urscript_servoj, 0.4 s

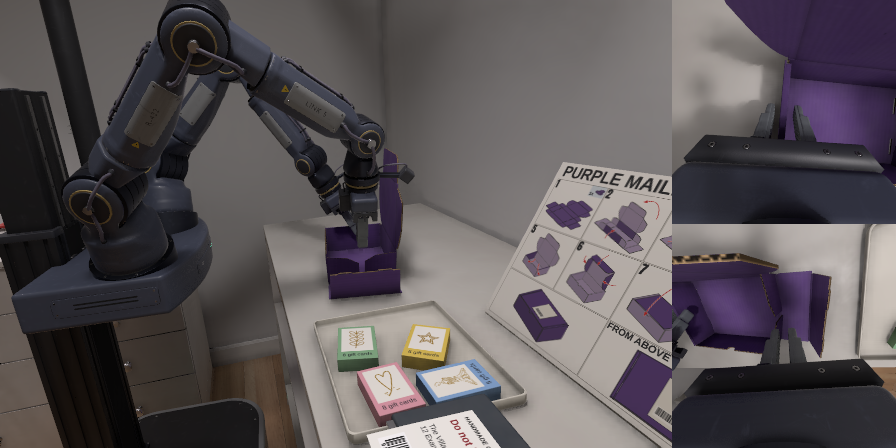R joints 12 40 13 88 -17 53 15, 526 -190 121, 1 26 -96, -12 -96 -26, 12. L joints -31 53 -24 101 -32 8 39, 567 77 65, 47 -6 -88, -13 -99 0, 26. Torso joints 510. Base. Camera 355 -976 387, 14 95 -28, 98 -17 -8
servoj([0.2085, 0.7047, 0.2329, 1.5358, -0.2937, 0.9242, 0.2661]) # right
rq_move(228) # right
servoj([-0.5476, 0.9269, -0.4217, 1.7541, -0.5657, 0.1320, 0.6859]) # left
rq_move(194) # left
set_torso([0.510])
set_base([0.000, 0.000, 0.0000])

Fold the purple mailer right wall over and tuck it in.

servoj([0.3139, 0.7519, 0.2544, 1.5388, -0.3048, 0.8511, 0.1879]) # right
rq_move(68) # right
servoj([-0.2632, 0.8269, 0.0035, 1.5471, -0.5149, 0.6739, 0.2368]) # left
rq_move(208) # left
set_base([0.000, 0.000, -0.0001])
